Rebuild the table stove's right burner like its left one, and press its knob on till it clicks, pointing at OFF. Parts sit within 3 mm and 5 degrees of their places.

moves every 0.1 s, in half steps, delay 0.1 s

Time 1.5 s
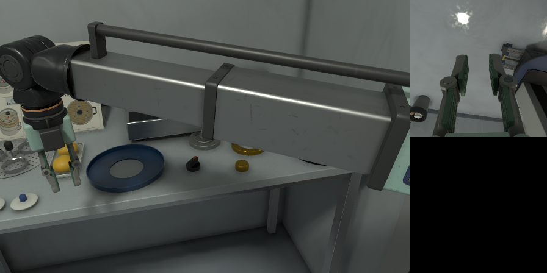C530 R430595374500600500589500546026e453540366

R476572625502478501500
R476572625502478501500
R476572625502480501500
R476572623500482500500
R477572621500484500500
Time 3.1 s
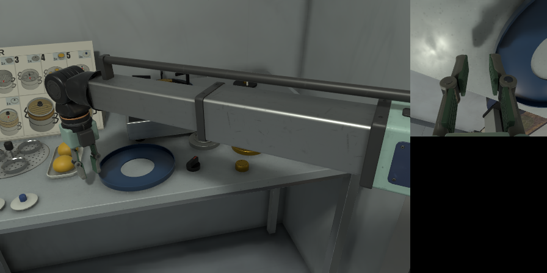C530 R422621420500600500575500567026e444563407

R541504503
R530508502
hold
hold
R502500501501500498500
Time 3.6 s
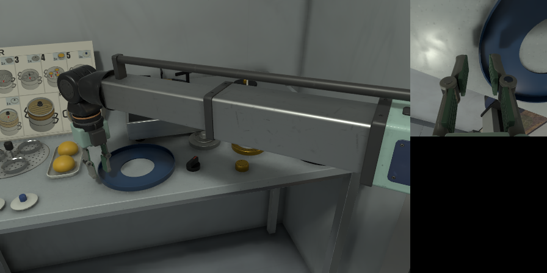C530 R429621420500600500575500567026e450563407

R502500501
hold
R500502500
R500514500
R500526500
R500534500
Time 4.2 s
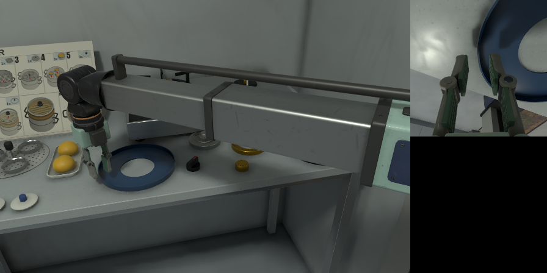C530 R429622420500600501575499567026e450564407

R500534500
R500528500
R500524500
hold
hold
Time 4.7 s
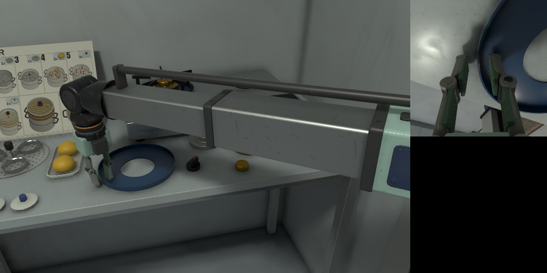C530 R429627420500600501575499567026e450569407

hold
R500502500500500500474
hold
hold
hold
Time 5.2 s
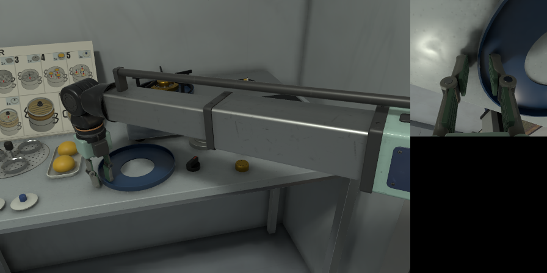C530 R429629420500600501575499567025e450570407

hold
hold
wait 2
R500482500
R500460500
R500426500
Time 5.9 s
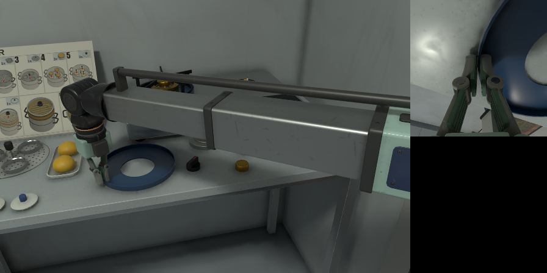C530 R429628420500600500574500567004e450570407

R502398501
R504372505
R509358509502500496500
R520354522
R532360537
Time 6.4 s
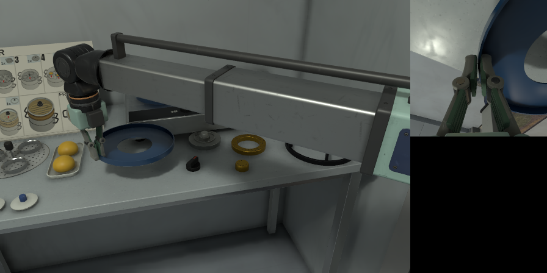C530 R430607421500600500575500567004e451553408

R550376560
R567396580
R580422598
R590446608502500496500
R596466615
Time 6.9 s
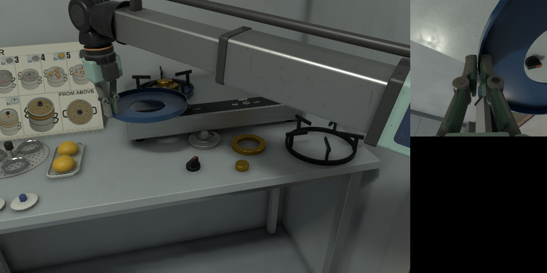C530 R441585435501600500575499567004e459533418

R596478618504500497500
R598484619504500497500
R600484620
R600486620
R600486620504500497500
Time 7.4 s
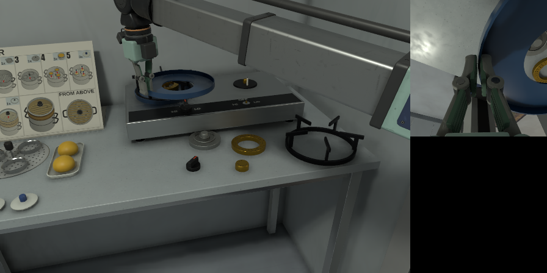C530 R460581457501600501574498567004e476528438

R598486619
R598486619505500496500
R598488619
R600492620
R600500620
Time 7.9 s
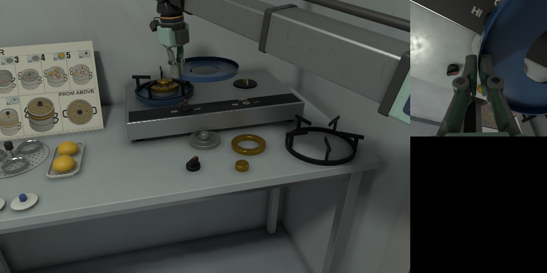C530 R479579480503600503574496567004e492526458

R600508620
R597522616502500496500
R596532615
R593546612
R589554610504502497500
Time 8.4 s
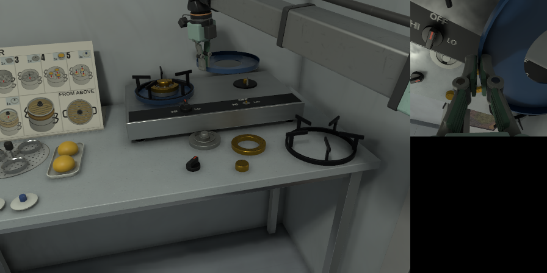C530 R499582503503600503574496567004e508528479

R582562599
R571562584
R556552565504500497500
R541540546
R524522528
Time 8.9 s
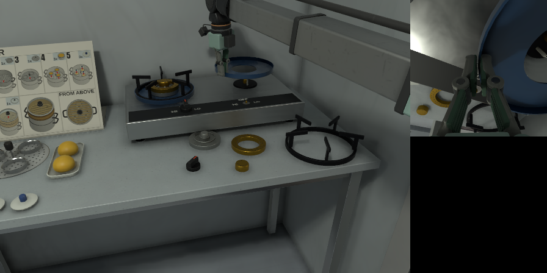C530 R513594521504600504575495566004e522538496

hold
R504502505
R502500501
hold
hold
hold
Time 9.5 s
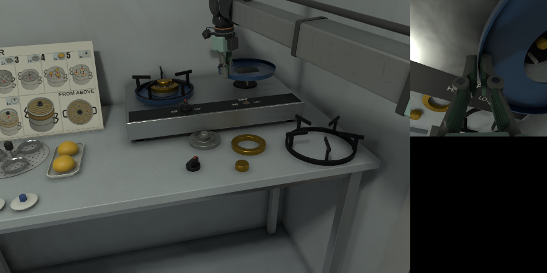C530 R515596523504600504574494566004e524541498

R496518498501500498500
R493536496
R493552496
R496554498
R498546499
R500538500
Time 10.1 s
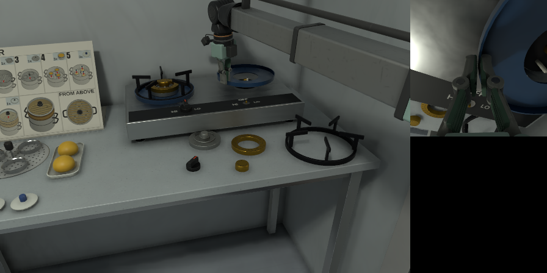C530 R514602523505600504574494567004e523547498

R500528500
R500522500498500499511
R500512500
R500506500
hold
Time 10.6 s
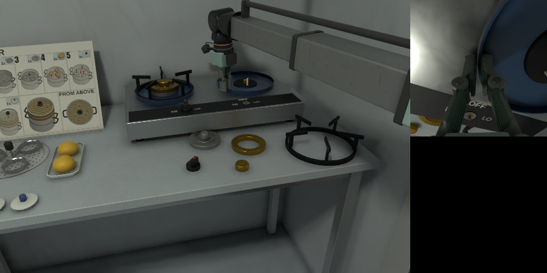C530 R514609523505600503574494567013e523552499

hold
hold
hold
R500480500
R499458497500500500525
R496432487502504501500
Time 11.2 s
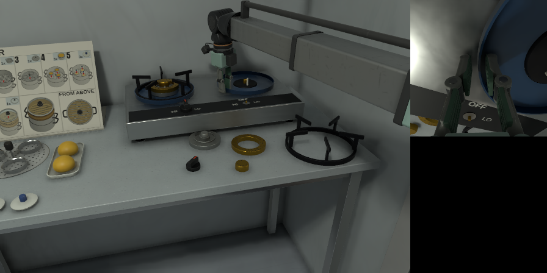C530 R514609523505600503574494567017e523552499

R490420468501510503500
R479422437499518502500
R468432406499524502500
R458452381498528504500
R454468368498532504500
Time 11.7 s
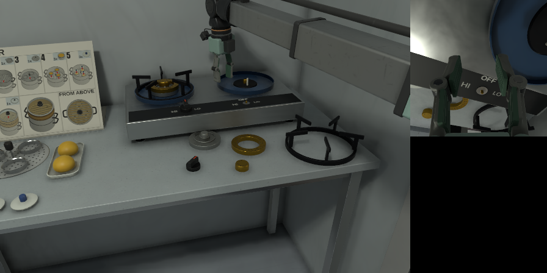C530 R512596517504600503578495562042e521540491

R453490361498536504500
R451510360498536504500
R453532365498536504500
R456552373498534504500
R461576389498532504500
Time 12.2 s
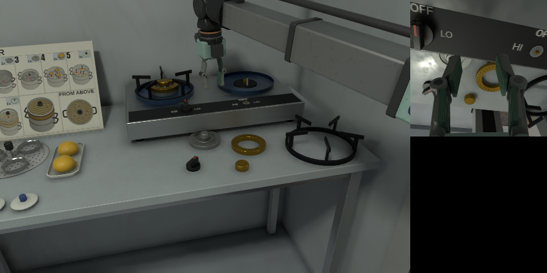C530 R502593489502600502591497541042e515538467

R468592409498528504500
R477588436498522504500
R487574460497516501500
R493548478
hold
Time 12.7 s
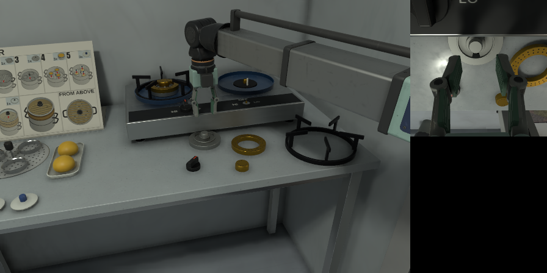C530 R496607473501600501597499525042e511552452

hold
hold
hold
R500516500
R498532499501500503500
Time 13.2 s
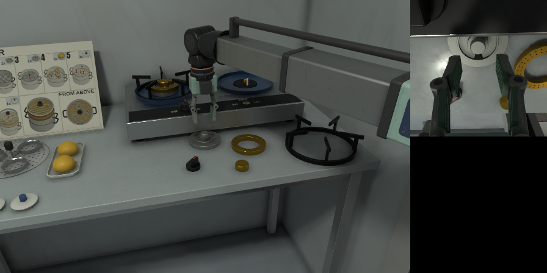C530 R496612471501600500598499522042e510555451

R497546501
R497550501
R500546500
R500538500
R500530500
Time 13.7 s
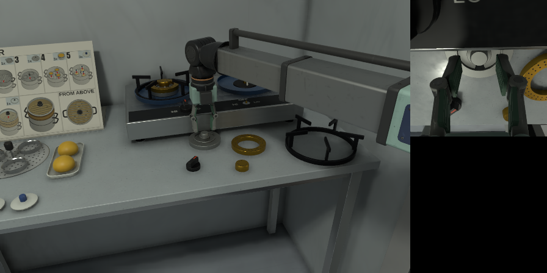C530 R495620471500600500598500522042e511562451

R500522500
R500514500
hold
hold
R500500500500500500460
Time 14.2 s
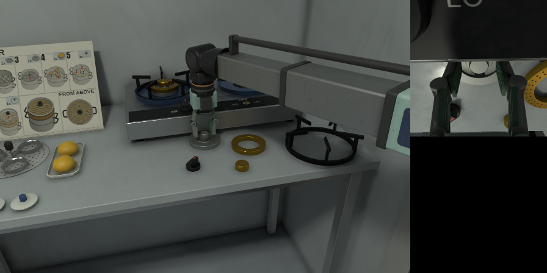C530 R495623471500600500598500522042e511565451

R500500500500500500460
R500500500500500500460
hold
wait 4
R503500490
R504498479
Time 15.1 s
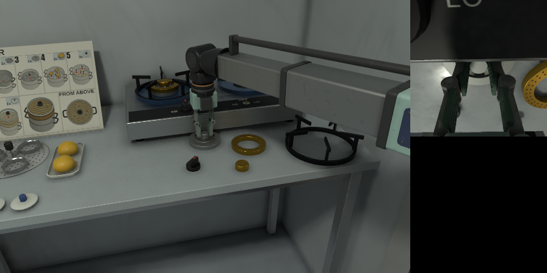C530 R495623471500600500598500522023e511566451

R506498471
R508496468
R506492471
R506484476
R504468484
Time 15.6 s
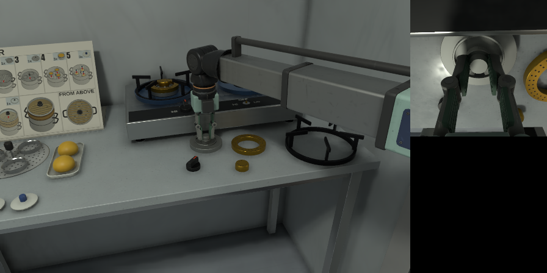C530 R496623466500600500598500522023e512565446

R502450492
R500422496
R502394501
R505374512
R515370528
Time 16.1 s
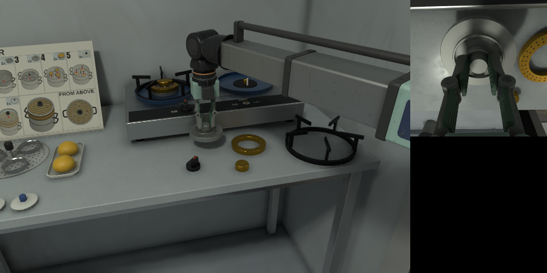C530 R497610464500600500598500522023e512556444

R529390558
R542414585500502500500
R552442608
R559460621
R561472629
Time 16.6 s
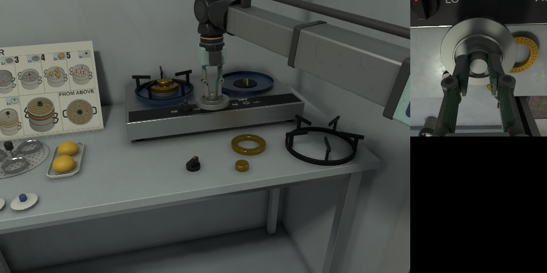C530 R502593475499600500598500522023e517538455

R562474632
R562476632
R563476630
R565478631500502500500
R565480631
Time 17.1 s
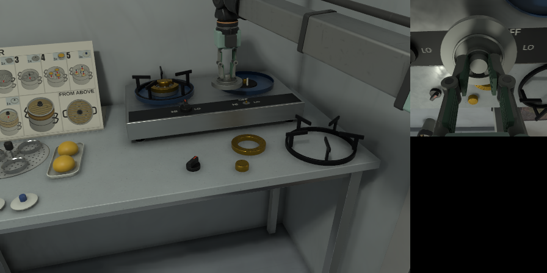C530 R515588501500600500598500521023e527534479

R565486631
R565498631
R560514626
R558526618
R547528597
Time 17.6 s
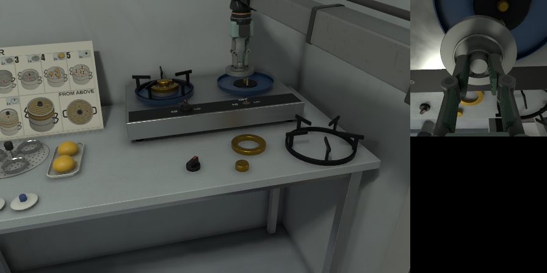C530 R527586526499600500598501521023e537532503

R536524573
R523516543
R511508522
hold
hold
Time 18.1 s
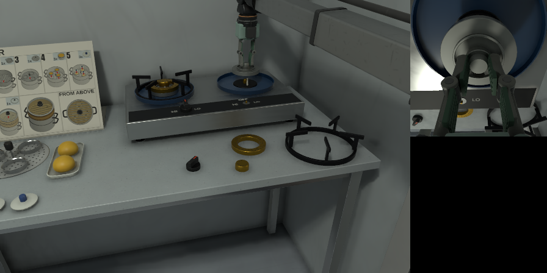C530 R534591540499600500598501521023e543536517

hold
R500498500
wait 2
R500514500
R498530499501502498500
R498544499
R498544499
R500538500
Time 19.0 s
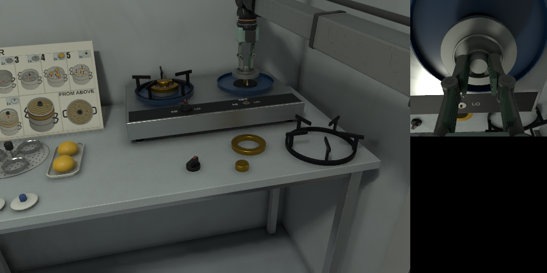C530 R534595540500600500598500520023e543540517

R500532500
R500524500
R500518500500500500512
R500510500
hold
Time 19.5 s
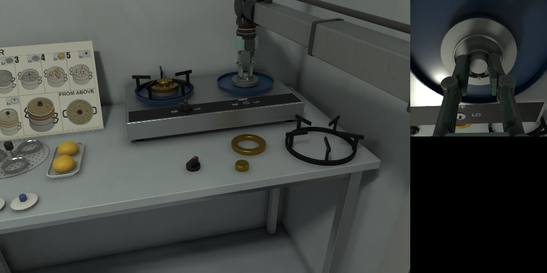C530 R534601540500600500598500520023e542546517

hold
hold
hold
R501480498
R501458498
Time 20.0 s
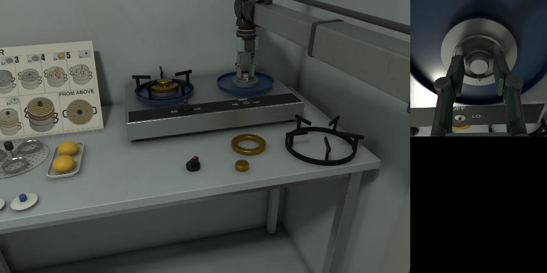C530 R534602540500600500598500520036e542547517

R499428488
R496414473
R488428440
R483452408
R477484380
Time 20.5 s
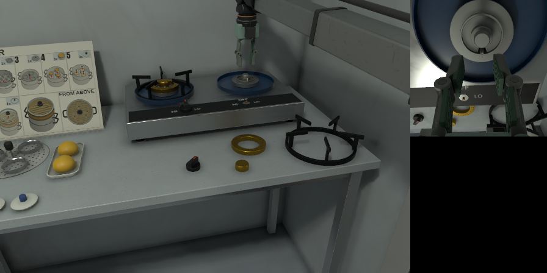C530 R533589535500600500598500520036e542536513

R475506365
R473518357
R473524353
R475532354
R474538356
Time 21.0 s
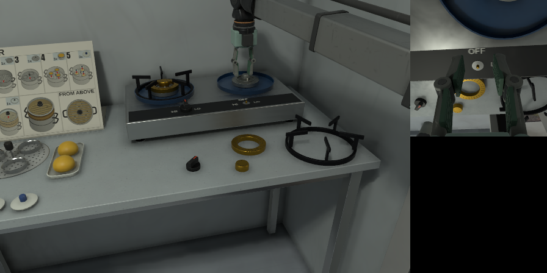C530 R528591508500600501598500520035e538536488

R475548358
R473556362
R475564365
R475570370
R479578376
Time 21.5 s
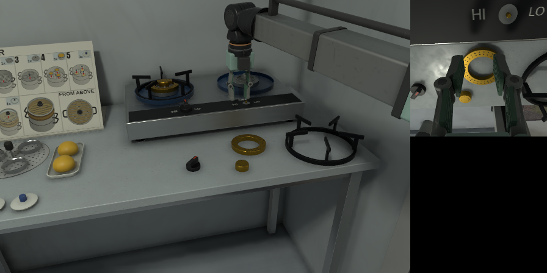C530 R523599484500600501598499520035e535544462

R480580383
R484568406
R488554428
R493532458
R496518478
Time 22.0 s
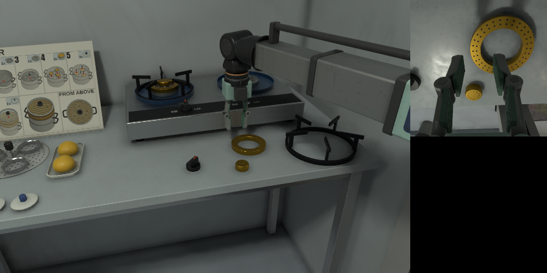C530 R519613463500600501598499520036e532557442

hold
hold
hold
R500516500499498502500
R500534500
R500548500
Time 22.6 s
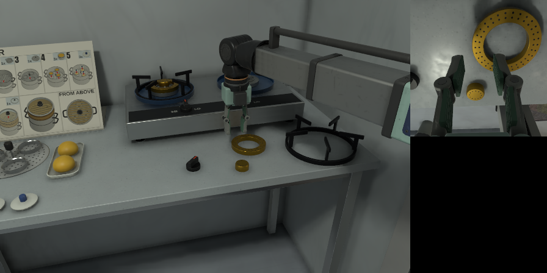C530 R518616460500600500598500520036e532559439

R500552500
R500548500
R500540500
R500530500
R500524500
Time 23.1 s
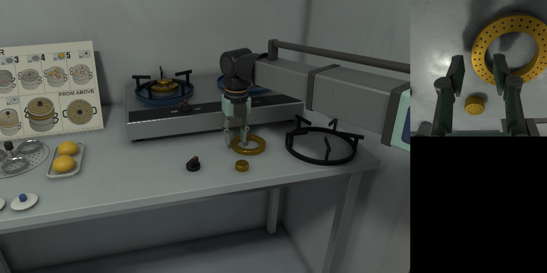C530 R518625460500600500598500521036e532567439

hold
hold
hold
R500500500498500499465
hold
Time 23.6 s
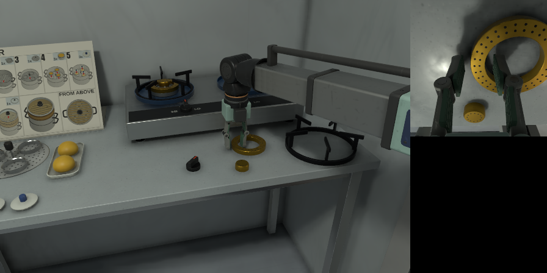C530 R518628460500600500598500521036e532569439

hold
hold
hold
hold
hold
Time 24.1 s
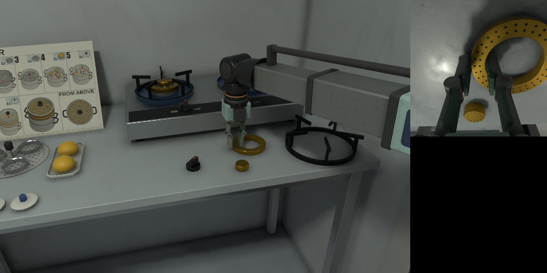C530 R518628460500600499598500521019e532569440

hold
R500484500
R500464500
R500434500
R500408504
R501384516
R502372530
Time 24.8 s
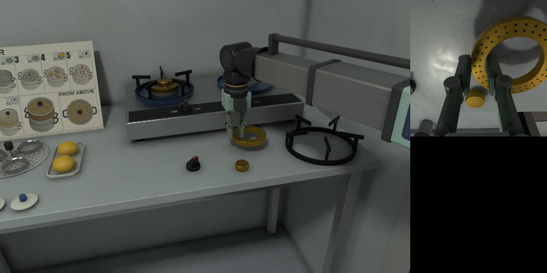C530 R518621460499600499598501520019e532563440

R504372554
R506384575
R506404600
R508424619
R509446631
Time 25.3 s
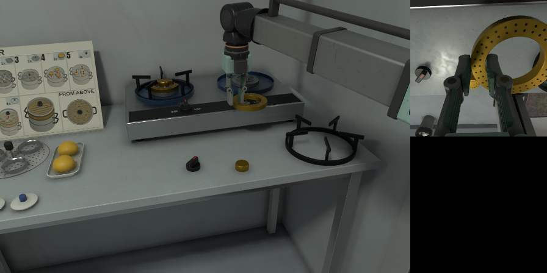C530 R519598471499600499598501521019e532543450

R508462640
R509474642
R508480644
R510484645
R510490645
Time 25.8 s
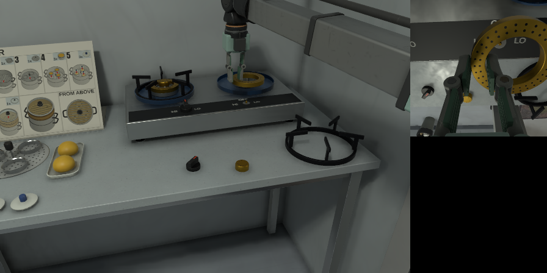C530 R521590498499600499598501521019e533536476

R511498643
R510508641
R508516628
R507522612
R505522586
